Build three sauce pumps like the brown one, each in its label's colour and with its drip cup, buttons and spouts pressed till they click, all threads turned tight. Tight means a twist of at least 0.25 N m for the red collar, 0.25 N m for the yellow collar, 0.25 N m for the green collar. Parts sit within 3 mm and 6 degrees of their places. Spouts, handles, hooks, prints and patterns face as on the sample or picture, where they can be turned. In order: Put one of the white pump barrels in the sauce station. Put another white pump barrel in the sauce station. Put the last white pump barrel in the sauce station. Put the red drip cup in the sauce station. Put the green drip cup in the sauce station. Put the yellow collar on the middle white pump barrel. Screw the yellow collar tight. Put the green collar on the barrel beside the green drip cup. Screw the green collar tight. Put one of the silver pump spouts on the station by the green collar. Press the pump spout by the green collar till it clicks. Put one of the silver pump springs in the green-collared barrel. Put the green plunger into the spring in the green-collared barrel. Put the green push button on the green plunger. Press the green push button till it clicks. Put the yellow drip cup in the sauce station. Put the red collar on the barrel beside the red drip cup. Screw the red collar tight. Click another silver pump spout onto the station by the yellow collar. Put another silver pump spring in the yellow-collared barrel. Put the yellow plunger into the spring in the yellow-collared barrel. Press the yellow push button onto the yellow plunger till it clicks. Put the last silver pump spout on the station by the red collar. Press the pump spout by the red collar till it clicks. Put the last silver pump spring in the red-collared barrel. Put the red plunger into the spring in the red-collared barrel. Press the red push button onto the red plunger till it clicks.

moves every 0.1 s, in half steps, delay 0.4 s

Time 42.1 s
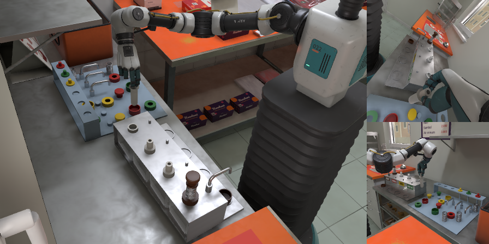C542 R467707524500600500519500402013t516533623i524562625m506561625r490543556l478542551e531675575

R507502423498512501500
R504508457500508500500
R503504482
hold
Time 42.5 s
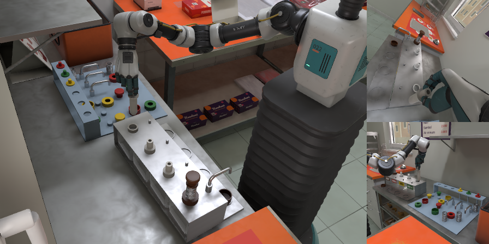C542 R468701501500600500505500400013t516533623i524562625m506561625r490543556l478542551e528685557

Rt501515495i498490497m499494497
Rt501512496i499491497m500495498
R504496499
hold
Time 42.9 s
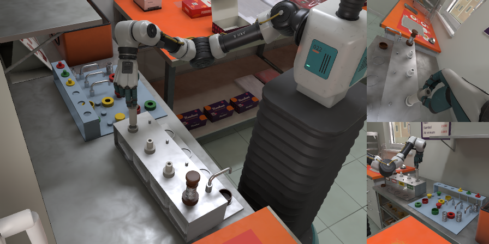C542 R468703493500600500500500400013t516533623i524562625m506561625r490543556l478542551e529688551

Ri498492497
R502496501
hold
R502496501
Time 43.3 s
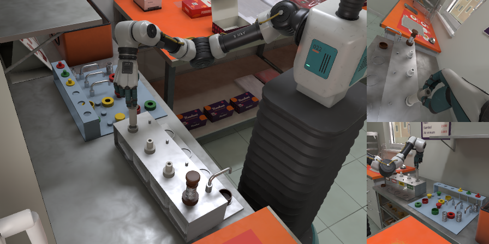C542 R469703493500600500500500400013t515533624i524562625m507561625r490543556l478542551e529688551

hold
hold
R502500501499502502500
R501504502497502503500
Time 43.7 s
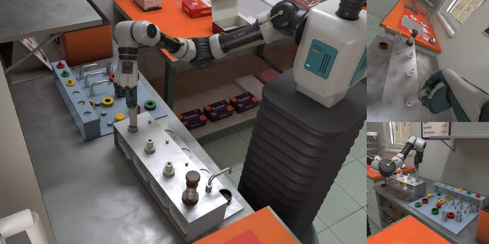C542 R468703493500600500500500400013t515533623i524562625m507561625r490543556l478542551e529688551

R501508502
R502510501
R504514499
R504512499
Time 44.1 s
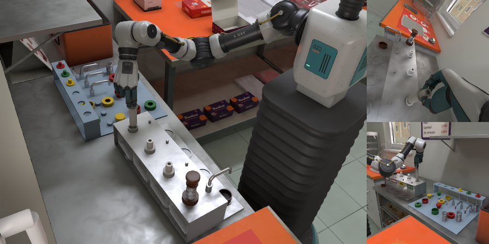C542 R468704494499600499499499400013t515533623i524562625m507561625r490543556l478542551e529688553

R504506499
hold
R502496499
hold
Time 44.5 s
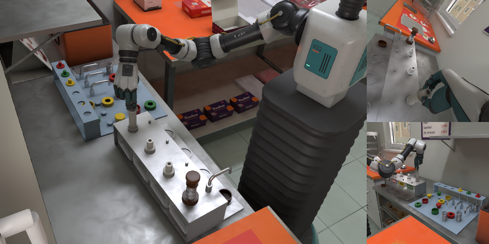C542 R468707494499600498499498400013t515533623i524562625m507561625r490543556l478542551e530689553

hold
R504514499
R504534499
R504552501
R502556501
R502558499
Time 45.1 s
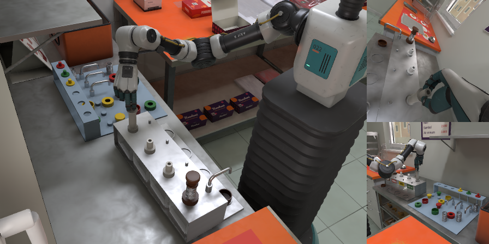C542 R468707494499600498499498400013t515533623i524562625m507561625r490543556l478542551e531690553

R504552499
R504536499
R502522501t501510497i499494498m499496498
R502510499t500503499i500498499m500499499
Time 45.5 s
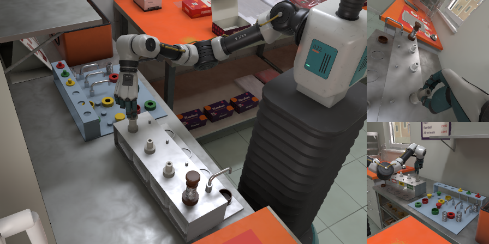C542 R468718494499600498499498400013t515533623i524562625m507561625r490543556l478542551e534694553

Rt500499500i500501500m500501500
R504498499t500497500i500503500m501503500
Rt500495500i500505500m500505500
Rt500492500i500507500m500509500r500498504l500498504
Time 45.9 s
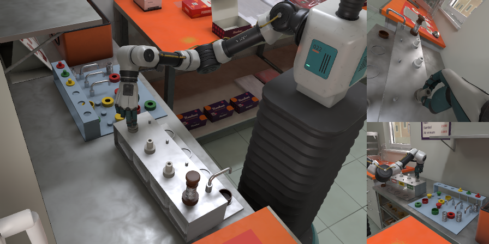C542 R468726494499600498499498400014t515533624i524562625m506561624r490543556l478542551e535696552

Rm500507501r500499503l500499503
Rt500496501m500504501r500498506l501498506
R504484499r500500504
R504462499r500500504l500500503
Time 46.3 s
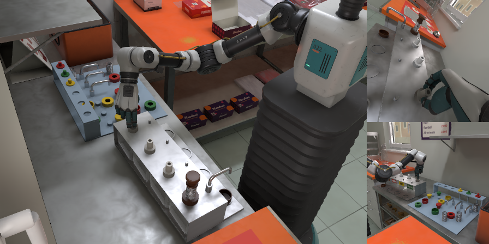C542 R468727494499600498499498400023t515528624i524567625m507565624r490543556l478542551e535696552

R502448508498498501500t500488500i500512500m500512500r500500502l500500502
R499452519499496502500t500485500i500515500m500515500r500500502
R496464545499494502500i500512500
R493474577497490505500r500499501l501500501
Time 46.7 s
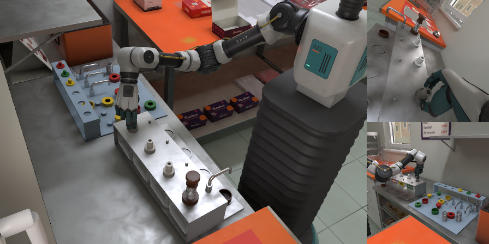C542 R468724494499600498499498400033t515523625i524571625m507571625r490541563l479539558e535695553

R494494602496488509500r500499501
R495522607497488511500r500499501
R500546602498488509500
R500562596500488508500
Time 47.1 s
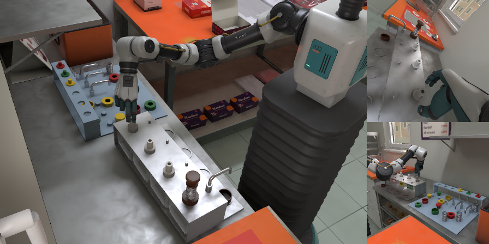C542 R467717500498600497503497400061t515509625i524585625m507585625r490541565l478539559e533689562

R502570589501486510500
R504574586501484512500
R506576588501482512500
R508576585501480510500
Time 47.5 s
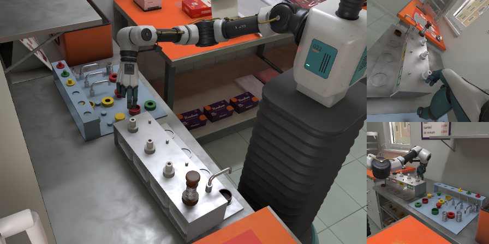C542 R465723521491599495512496401063t515507625i524586625m507586625r490540566l479539560e536679581

R508572571501480510500
R507562548502482508500
R507540523504488505500
R504516507502494501500
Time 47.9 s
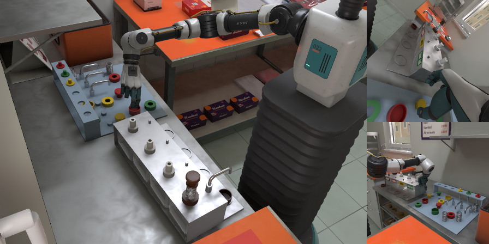C542 R465739539484599494523498403063t515507625i524586625m507586625r490540566l479539560e539677585

hold
hold
hold
hold
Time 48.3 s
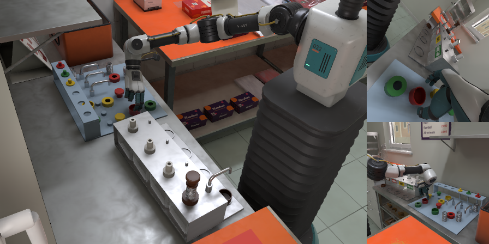C542 R465751548480598493534500406063t515507625i524586625m507586625r490540566l479539560e540682582

hold
R503494497
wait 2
R502496499
hold
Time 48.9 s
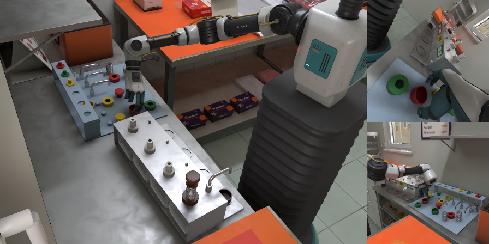C542 R465751548481598493534500406063t515507625i524586625m507586625r490540566l479539560e540682582

hold
R504510499
R504524499t500505500i500493500m500494500
R504530499t500501500i500498500m500499500
R502524499t500506500i500497500m500497500r500500499l500500499
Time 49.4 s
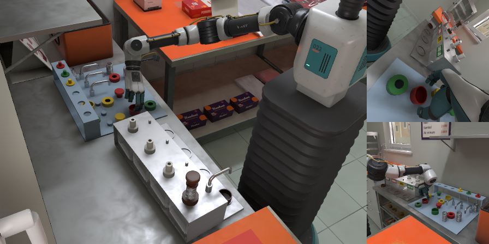C542 R465750548481598493534500406063t515507625i524586625m507586625r490540566l479539560e539682582

R502512499t500504500i500495500m500495500r500500501l499500500
Rt500504500l500500501
Rt500504500i500495500m500495500r500500501l500500501
Rt500504500i500497500m500496500
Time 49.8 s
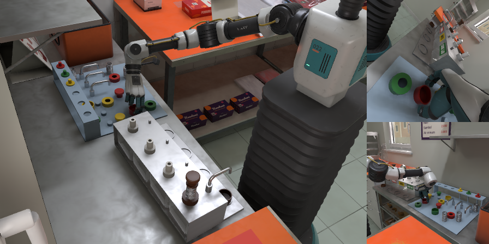C542 R465756548481598493534500406057t515510625i524582625m507583625r490540566l479539559e539685578

Rt500504500
Rr500500499l500500499
Rt500508499i499496500m500497499r500500497l501500498
Rt501513498i499494499m499494498l501500497
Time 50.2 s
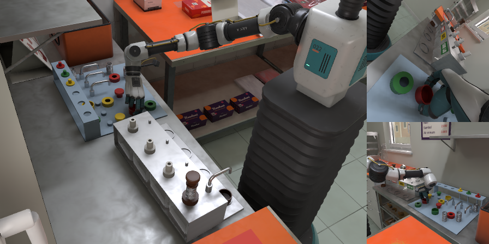C542 R465757548481598493534500406046t515515625i524576625m507576626r490540567l478539560e539686578

Rr500500497
R505484496500498500500t501514498i499492499m500492498r500500497l501500497
R509464495500496500500r500500497
R521446486501488502500r500500497l501500498
R544436471501478502500r500500497l500500498
R567438452502472499500
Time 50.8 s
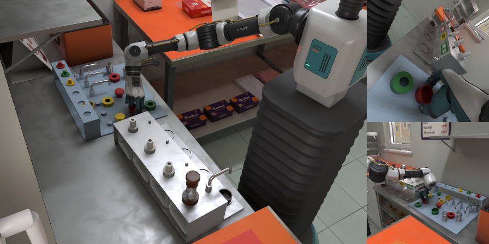C542 R465757548481598493534500406044t515517625i524575625m506576625r490540563l479539557e539685578

R582448437502468499500t500513498i500493499m500493499r500501497l500501498
R587464425500468500500t500512498i500494499m500494499
R584478416498472501500
R578490409498478501500t501511498r499501499l500501499
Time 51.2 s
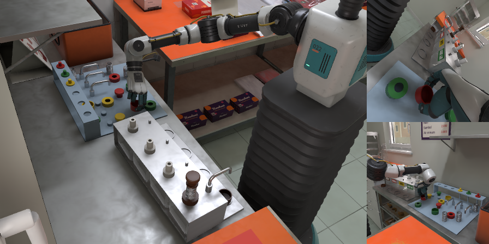C542 R471746544481598491544501410043t515517625i523575625m506575625r491540559l479539554e541676589

R573502404498486501500i499495499
R573508404500492500500t501510499m500495499r499501499
R576508408499496498500t501512498m499494498r500502499l500501499
R577506407t501514498i499494499m499493498
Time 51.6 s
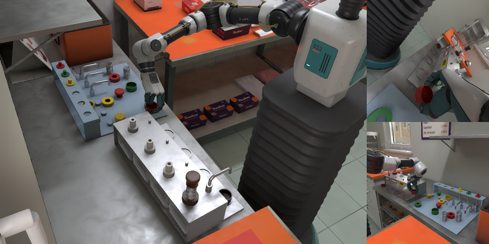C542 R488740529482598488562502421043t515516624i524575625m507575626r491541557l479540552e543671593

R577506405i499493499
R574504402
R567504400
R560506398499498498500
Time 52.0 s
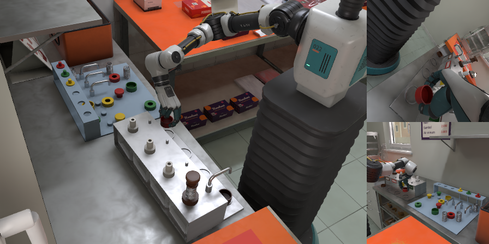C542 R503742510483598487566501425043t515516624i524575625m506575625r490542556l478542551e549688587

R559510394
R555514395500498500500
R553518395
R547522410500502500500
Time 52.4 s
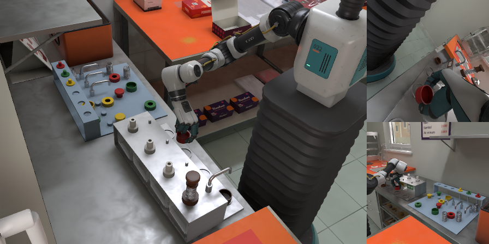C542 R518744491484598487566501425043t515516624i523575625m506575625r490543556l478542551e562712566

R535528434499506498500
R521526463500506500500
R508514485498504501500
R503502497
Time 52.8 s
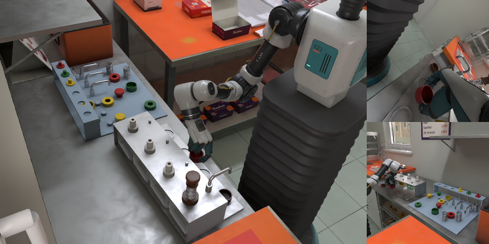C542 R529747470484598486567500426043t515516624i523575625m506575625r490543556l478542551e580724534

hold
hold
hold
hold
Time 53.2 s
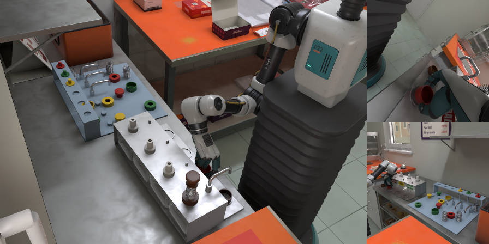C542 R533752463484598486564499423043t515516624i523575625m506575625r490543556l478542551e585724528

hold
R500500500
hold
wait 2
R503500497504500499500
